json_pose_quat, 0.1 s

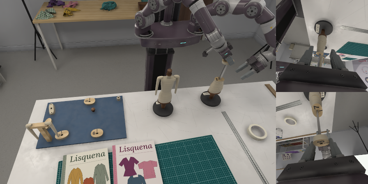R 425 255 349, 1 67 -74, -100 2 -1, 46. L 427 377 229, 0 -67 -74, 100 -1 0, 57. Base. Camera 1187 -385 975, -67 10 -73, 13 99 1
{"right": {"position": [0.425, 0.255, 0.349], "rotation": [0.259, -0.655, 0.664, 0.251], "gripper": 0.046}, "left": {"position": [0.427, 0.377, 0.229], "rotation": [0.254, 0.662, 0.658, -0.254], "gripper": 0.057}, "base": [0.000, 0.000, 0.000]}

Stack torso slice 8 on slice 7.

{"right": {"position": [0.425, 0.255, 0.338], "gripper": 0.037}}
